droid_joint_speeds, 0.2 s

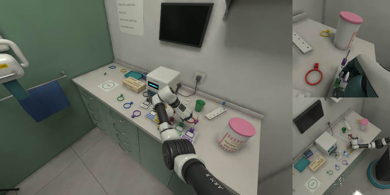R joints 47 -10 47 -47 -109 137, 569 -262 104, 27 -23 -94, -66 -75 0, 17, tips 15 25 124, 15 69 125, 6 44 71, -10 40 64, -21 38 57. Torso joints 456. Base. Camera 78 -5 669, 77 -2 -64, -3 -100 0

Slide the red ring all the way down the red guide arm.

[-0.26, -0.10, 0.94, -0.23, -0.19, -0.92, 0.83, 0.000, 0.000, 0.000, 0.000, 0.000, 0.000, 0.000, -0.001, 0.005, 0.000, 0.000, 0.000, 0.000, 0.000, 0.000, 0.000, 0.000, 0.000, 0.00]
